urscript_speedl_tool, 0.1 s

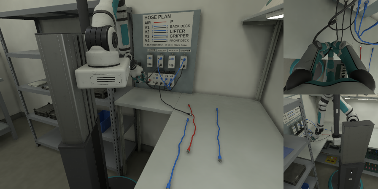R -2 350 1170, 43 79 43, 52 17 -84, 10, tips 0 -12 147, 12 -4 147, 8 11 147, -8 11 147, -12 -5 146. Base. Camera 530, -1 37 93, 100 2 0

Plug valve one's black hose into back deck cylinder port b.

speedl(in_tool([-0.009, -0.024, -0.008, 0.08, 0.16, -0.65]), a=5)
rq_move(255)
set_thumb([0.000, 0.000, 0.000])
set_index([0.000, 0.000, 0.000])
set_middle([0.000, 0.000, 0.000])
set_ring([0.000, 0.000, 0.000])
set_little([0.000, 0.000, 0.000])
set_base([0.000, 0.000, 0.00])
